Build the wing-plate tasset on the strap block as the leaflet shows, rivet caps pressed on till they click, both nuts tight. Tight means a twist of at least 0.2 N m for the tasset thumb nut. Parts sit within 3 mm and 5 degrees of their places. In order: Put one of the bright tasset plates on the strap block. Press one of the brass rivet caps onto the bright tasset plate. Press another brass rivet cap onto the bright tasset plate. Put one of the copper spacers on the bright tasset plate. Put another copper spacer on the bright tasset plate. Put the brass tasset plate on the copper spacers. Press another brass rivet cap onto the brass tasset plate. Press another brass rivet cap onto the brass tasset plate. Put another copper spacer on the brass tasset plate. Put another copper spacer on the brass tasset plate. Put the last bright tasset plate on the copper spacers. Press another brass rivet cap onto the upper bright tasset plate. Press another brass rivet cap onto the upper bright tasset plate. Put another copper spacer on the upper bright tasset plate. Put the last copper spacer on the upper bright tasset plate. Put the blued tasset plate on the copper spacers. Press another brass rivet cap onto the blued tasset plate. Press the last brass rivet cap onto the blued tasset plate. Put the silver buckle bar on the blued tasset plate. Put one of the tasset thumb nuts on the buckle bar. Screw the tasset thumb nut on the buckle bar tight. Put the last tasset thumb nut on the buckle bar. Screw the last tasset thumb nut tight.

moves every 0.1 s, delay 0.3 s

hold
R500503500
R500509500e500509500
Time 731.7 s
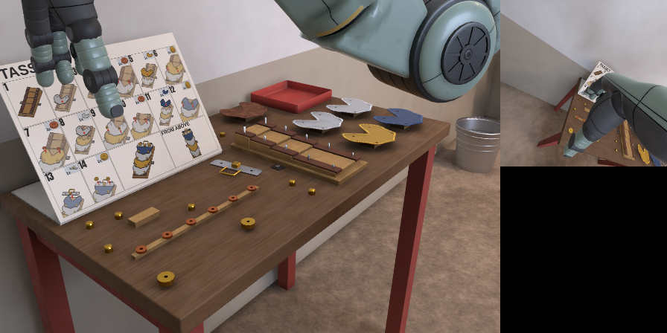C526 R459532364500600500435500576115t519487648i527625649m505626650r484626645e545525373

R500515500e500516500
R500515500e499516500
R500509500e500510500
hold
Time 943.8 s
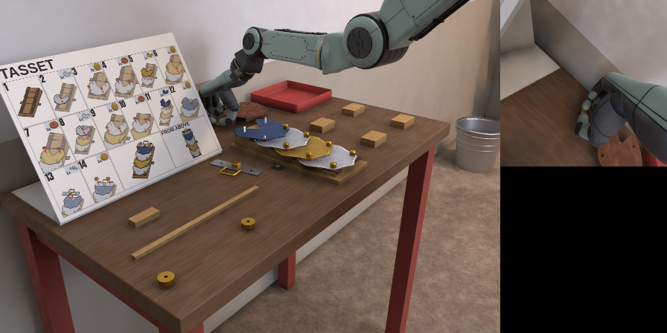C526 R478618561500600500414500552001t522540628i525568630m508553589r487548580e560546484

R500494500t501506498m500500497
R501487499i501494497m500500497r500501497
R505481491499499500500t501508497i502493497
R510479483499498500500
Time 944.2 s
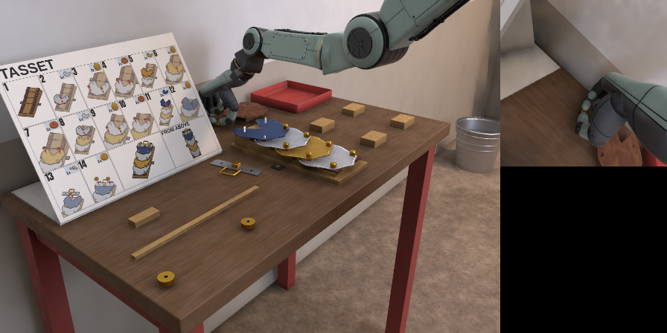C526 R478618561500600500414500552000t522540629i525567631m508553585r487549575e560546483

R514479478500498500500t501509496i502492496m500500498r500501498
R518484472500497500500t501509496i501491495m500501497
R520489467499496500500t502510495i501490494r500501498
R523490463499496499500
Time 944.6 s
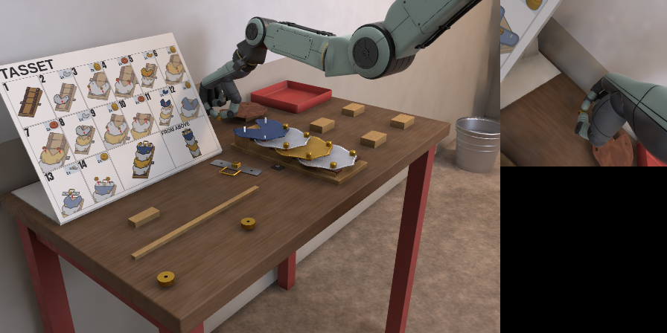C526 R480611557500600500414500550000t522541629i526567631m508553582r487550573e564551479

R525490459499495499500t502512495i501489494m500500498r500500498
R526490456499495499500
R527490456499495499500t503513494i502488493m500500498r500501498
R527491457499495500500
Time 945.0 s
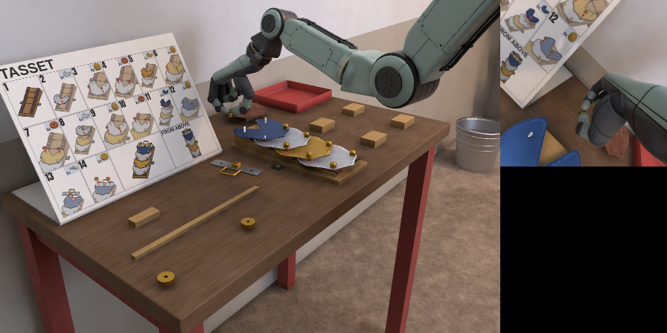C526 R491604541500600501411499545000t521541629i525567631m508554579r487551570e576564464

R525493458498496500500
R521500465498497499500
R516508474499497499500
R509511485499498499500
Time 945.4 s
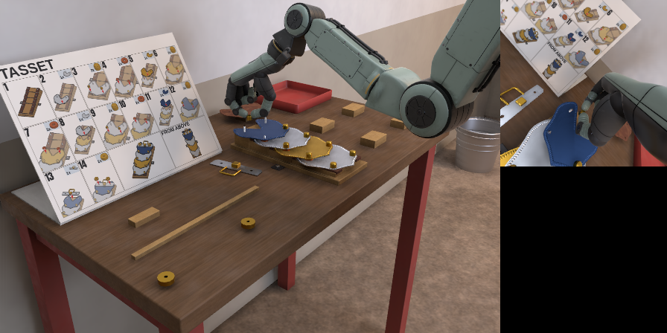C526 R501600524499600501408498540000t521541629i524567631m508554577r487552568e584571454

R503511495t503512494i502489494m500501499r500500499
R500507500t503511495i502490495
R500503500t502507496i501493496
Rt502506497i501494497
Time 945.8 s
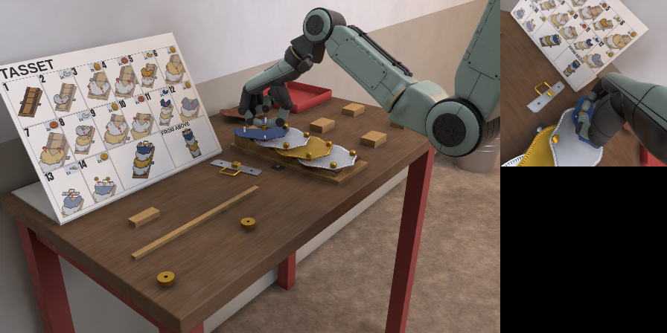C526 R508602512499600501407499536000t521541629i524567631m508554577r487552568e592574444

hold
hold
R500502500
R500503500
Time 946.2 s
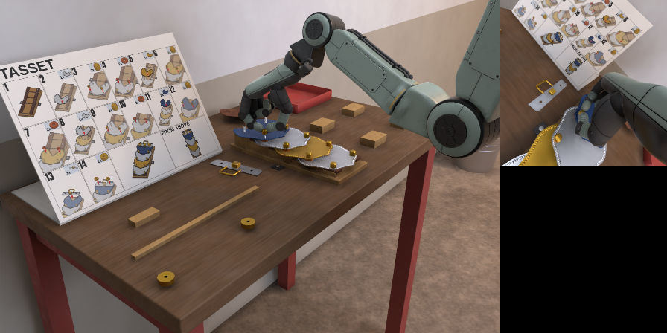C526 R508604512500600500407500536001t522541629i524567632m508555576r487552567e592574444

R500504499
R500504499
R500503500
R501503500
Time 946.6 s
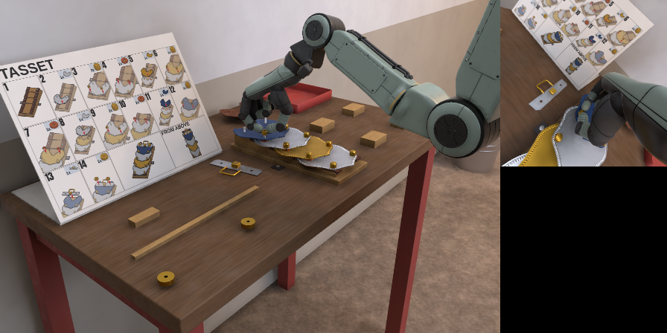C526 R508604512500600500407500536001t522541629i524567632m508555576r487552567e592574444

R501503500
Rt501507497i501493496
Rt501508496
Ri502492496
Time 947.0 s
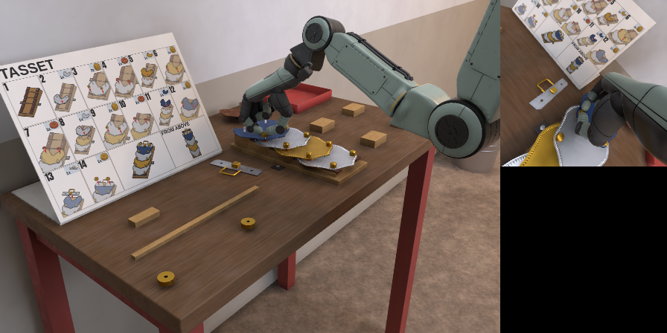C526 R508606512500600500407500536001t522541629i524567632m508555576r487552567e592574444

Rt502510496i502491495
R500502500t502511495i502490494
R500505500t503512494i502489493
R500507499i502488493
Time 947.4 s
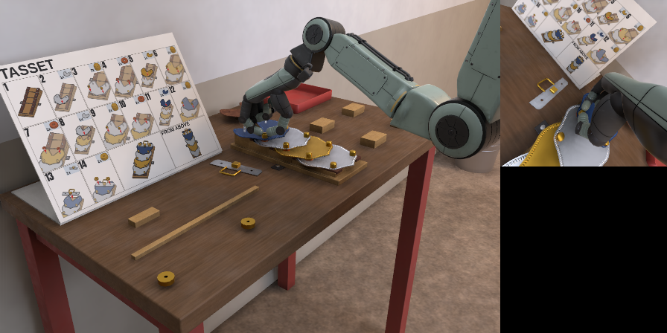C526 R508606512500600500407500536001t522541629i525567632m508555576r487552567e592574444

R500509500t503513494
Ri502488494
R501508499
R501506499
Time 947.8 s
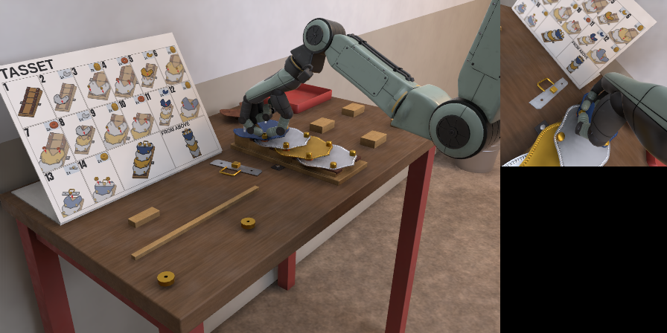C526 R508607512499600500407499536001t521541629i525567631m508555576r487552567e592574444

R501503500
R501501500
R501498499
hold
R500498500
